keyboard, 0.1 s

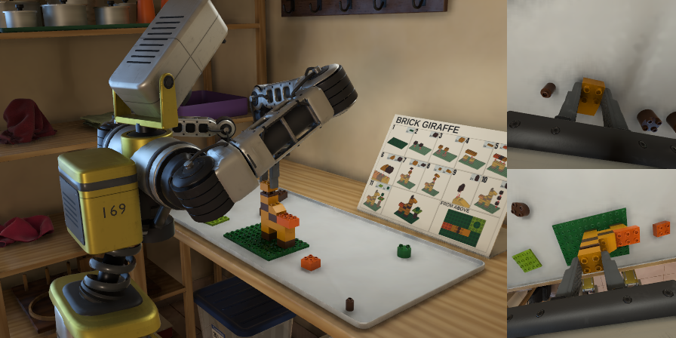R 26 389 1263, 0 100 1, 59 0 -81, 30. L -96 524 1599, 0 100 0, -80 0 -60, 30. Base. Camera 549, -1 27 96, 100 3 0

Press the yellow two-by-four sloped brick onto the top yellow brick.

R> f2 x30 L> x30
